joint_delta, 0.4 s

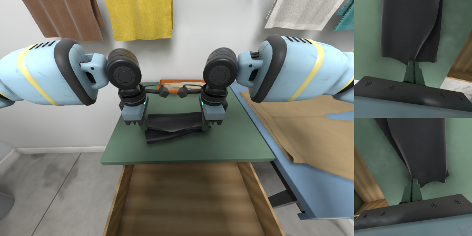R joints 141 28 -98 102 100 -86 -18, 518 -100 836, 4 -1 -100, 100 2 4, 2. L joints 138 32 -95 104 97 -87 -18, 521 118 835, 5 -1 -100, -100 0 -5, 2. Torso joints 252. Base. Head 0 45. Camera 241 0 1154, 71 0 -71, 0 -100 0

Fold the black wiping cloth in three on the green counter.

R532504517505472493506501 L537499516504478494507499 B500500500 E500499
